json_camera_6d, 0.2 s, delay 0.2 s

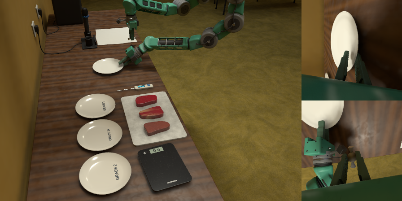R -125 -405 1831, -1 80 60, -31 -57 76, 22. L -202 -230 1809, -81 54 24, 56 60 57, 18. Base. Camera 924, 1 -80 -60
{"right": {"position": [-0.125, -0.405, 1.831], "rotation": [-0.951, 0.180, -0.249, -0.308, -0.574, 0.759], "gripper": 0.022}, "left": {"position": [-0.202, -0.230, 1.809], "rotation": [-0.162, -0.595, 0.788, 0.564, 0.599, 0.568], "gripper": 0.018}, "base": [0.000, 0.000, 0.000]}

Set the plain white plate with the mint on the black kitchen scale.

{"right": {"position": [-0.125, -0.405, 1.830], "rotation": [-0.951, 0.180, -0.250, -0.308, -0.574, 0.759], "gripper": 0.017}, "left": {"position": [-0.202, -0.231, 1.808], "rotation": [-0.162, -0.595, 0.787, 0.562, 0.600, 0.569], "gripper": 0.000}, "base": [0.000, 0.000, 0.000]}
